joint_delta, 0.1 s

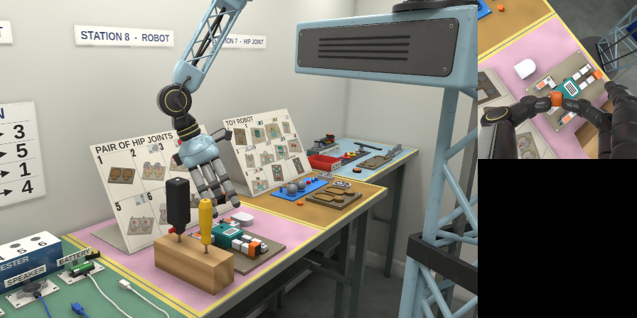R joints -5 73 33 103 114 -55 98, 533 217 134, -16 -38 -91, -96 27 6, 15, tips 0 -22 158, 30 94 177, 0 17 160, -30 94 176. Torso joints 820. Camera -384 599 510, 87 -42 -27, -43 -90 1

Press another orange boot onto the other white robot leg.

R493488486549442524477486t500510495i500500500m500483491r500500500
